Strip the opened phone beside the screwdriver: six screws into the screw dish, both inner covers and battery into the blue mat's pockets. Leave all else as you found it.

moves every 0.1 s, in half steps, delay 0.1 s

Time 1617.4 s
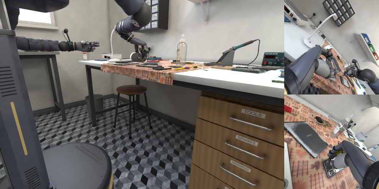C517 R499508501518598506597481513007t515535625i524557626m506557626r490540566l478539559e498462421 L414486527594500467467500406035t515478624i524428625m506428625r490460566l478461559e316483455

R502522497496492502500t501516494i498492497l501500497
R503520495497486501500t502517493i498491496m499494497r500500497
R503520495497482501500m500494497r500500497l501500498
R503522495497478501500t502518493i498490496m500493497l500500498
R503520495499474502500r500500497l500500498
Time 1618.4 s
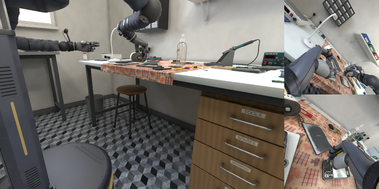C517 R499508501515598512585481550002t517537624i524556625m506553623r490541558l479540553e507459410 L414486527594500467467500406035t515478624i524428625m506428625r490460566l478461559e316483455

R503522495497456501500e529482462
R505520496498458503500
R503520495498458503500r499501499l500501499
R502522497497456501500
R502520497497456501500
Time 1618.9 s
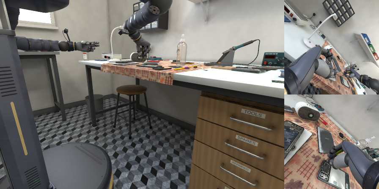C517 R500508500509598516559481579001t519538624i524557625m506552623r490542557l478541551e515453400 L414486527594500467467500406035t515478624i524428625m506428625r490460566l478461559e316483456

R504520498497458501500t496517493i497489496m500498499r500501499
R504522498499458502500e520470484
R505522496496456502500
R505522496496456502500
R504522498497458501500t496516494i498489496
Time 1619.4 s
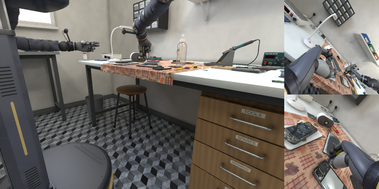C517 R500508500503598518522482596001t519539623i523557626m505552623r490543556l478542550e521444395 L414486527594500467467500406035t515478624i524428625m506428625r490460566l478461559e316483455

R502522497497458501500t499516494i498490496
R504522498497464501500
R504522498499476502500t498515494
R501522498496482502500
R499522497496484502500t497514495i499491497m501499499
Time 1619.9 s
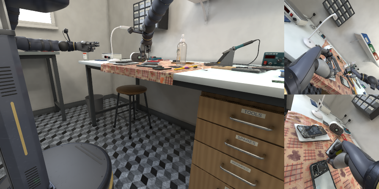C517 R500508500497598519489481598000t520539624i523557626m505551623r490543556l478542550e525432398 L414486527594500467467500406035t515478624i524428625m506428625r490460566l478461559e316483455

R495522497496484502500t497513495
R493522496496484502500
R500522500498488499500e491472532
R503522499498486499500m500498499e498544484
R503522495497482501500e499576464
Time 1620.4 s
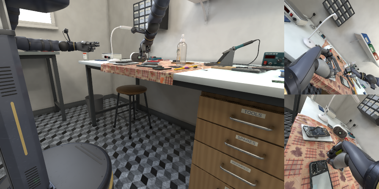C517 R500508501494598518476481595001t520538624i525556625m506552623r490543556l478542550e525419407 L414486527594500467467500406035t515478624i524428625m506428625r490460566l478461559e316483456

R503522495497480501500e494572472
R502520497497478501500
R502522497497474501500
R502520497497466501500
R502520497498464499500
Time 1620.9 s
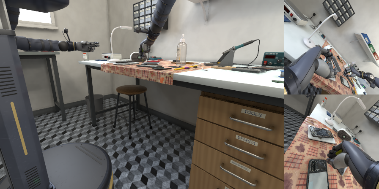C517 R501508501491598516458482589001t520539624i525557626m506552623r490543556l478542550e524434401 L414486527594500467467500406035t515478624i524428625m506428625r490460566l478461559e316483455

R501522498500468500500
R501520498497472501500
R501520498497476501500
R501520498497480501500
R501520498498484499500
